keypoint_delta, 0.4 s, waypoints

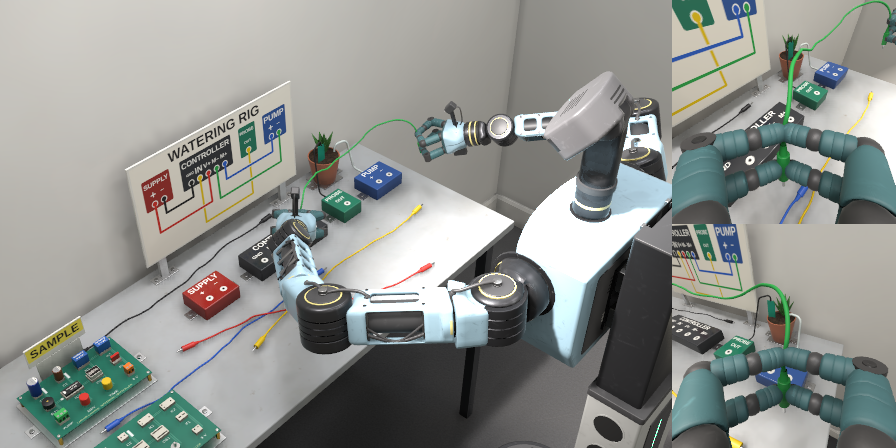R 166 1184 1748, -92 30 27, 28 -1 96, 0, tips 19 -5 108, 19 5 109, -19 9 107, -19 -9 107. L -104 1188 1454, 5 46 88, 100 1 -6, 0, tips 19 5 109, 19 -5 109, -19 -9 107, -19 9 108. Base. Camera 1340, -1 64 77, 100 2 0

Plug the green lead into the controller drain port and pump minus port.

R464540504497449528501449526t500517482i500477471m500478476r500522475 L555554559392416515395416497t500483481i500524470m500523473r500477474 B500500500
